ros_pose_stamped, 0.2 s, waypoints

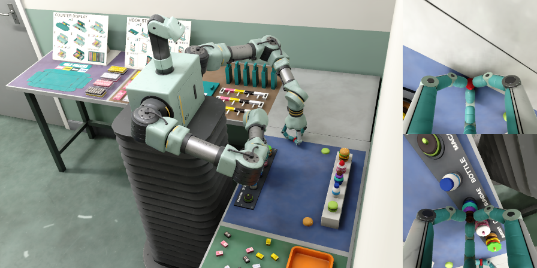R 342 47 56, 1 0 -100, -50 87 0, 15, tips 0 -16 131, 14 8 131, -13 7 132. L 436 303 5, 0 0 -100, 50 86 0, 13, tips 0 14 133, 11 -7 133, -14 -7 133. Base. Camera 732 -1162 1262, -36 69 -62, 92 37 -11
right_pose: {position: {x: 0.3417, y: 0.0471, z: 0.0564}, orientation: {x: -0.259, y: 0.966, z: 0.000, w: 0.006}}
right_gripper: {position: 0.0151}
right_thumb: {thumb_x: 0.0000, thumb_y: -0.0160, thumb_z: 0.1307}
right_index: {index_x: 0.0142, index_y: 0.0080, index_z: 0.1315}
right_middle: {middle_x: -0.0125, middle_y: 0.0070, middle_z: 0.1317}
left_pose: {position: {x: 0.4358, y: 0.3030, z: 0.0049}, orientation: {x: -0.261, y: -0.965, z: -0.001, w: 0.001}}
left_gripper: {position: 0.0130}
left_thumb: {thumb_x: 0.0000, thumb_y: 0.0144, thumb_z: 0.1326}
left_index: {index_x: 0.0113, index_y: -0.0074, index_z: 0.1326}
left_middle: {middle_x: -0.0138, middle_y: -0.0073, middle_z: 0.1329}
base: {forward: 0.0000, left: 0.0000, turn_left: 0.000}

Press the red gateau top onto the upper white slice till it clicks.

right_pose: {position: {x: 0.3413, y: 0.0462, z: 0.0508}, orientation: {x: -0.261, y: 0.965, z: -0.001, w: 0.002}}
right_gripper: {position: 0.0123}
right_thumb: {thumb_x: 0.0000, thumb_y: 0.0073, thumb_z: 0.1137}
right_index: {index_x: -0.0152, index_y: -0.0090, index_z: 0.1018}
right_middle: {middle_x: 0.0158, middle_y: -0.0092, middle_z: 0.1010}
left_pose: {position: {x: 0.4374, y: 0.3039, z: 0.0045}, orientation: {x: -0.263, y: -0.965, z: 0.000, w: 0.002}}
left_gripper: {position: 0.0000}
left_thumb: {thumb_x: 0.0000, thumb_y: -0.0012, thumb_z: 0.1210}
left_index: {index_x: -0.0089, index_y: 0.0050, index_z: 0.1135}
left_middle: {middle_x: 0.0093, middle_y: 0.0049, middle_z: 0.1123}
base: {forward: 0.0005, left: 0.0002, turn_left: 0.000}
